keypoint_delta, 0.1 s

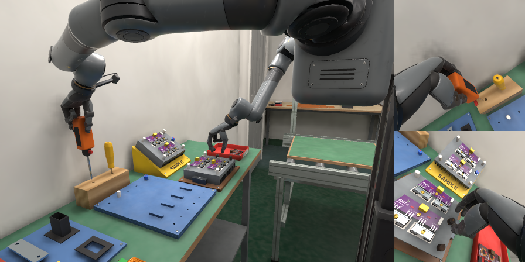R 88 335 1001, 1 100 -2, -89 2 46, 30, tips 17 24 124, 26 70 124, 6 70 125, -13 40 67. L -379 160 732, 2 100 0, 88 -2 -48, 35, tips 14 -21 123, 26 -72 125, 6 -74 125, -14 -43 57. Base. Camera 414, -1 24 97, 100 2 0

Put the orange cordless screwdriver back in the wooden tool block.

R501500500495499502503499498t500500500i500500500m500500500r500500499 L502499500485500508512499494t509450475i498528490m500528488r500500500 B500500500
